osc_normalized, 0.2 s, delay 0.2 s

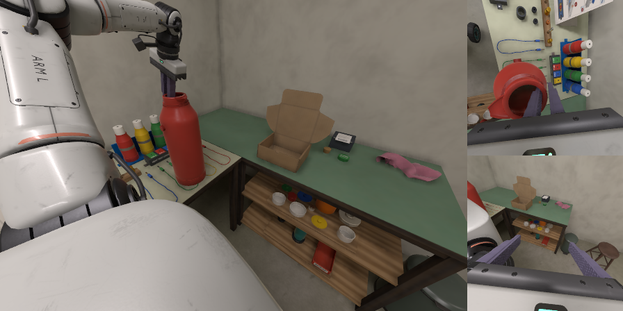R 164 -332 458, 71 46 -53, 52 -85 -4, 128. L 281 731 367, -11 34 -93, -29 89 36, 16. Base. Head 54 35. Camera 122 71 547, 48 66 -57, 81 -59 0

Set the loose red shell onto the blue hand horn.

[0.000, 0.000, 0.000, 0.000, 0.000, 0.000, -1.00, 0.002, -0.009, 0.117, -0.004, -0.001, -0.026, 0.99, 0.000, 0.000, 0.000, 0.000, 0.000]
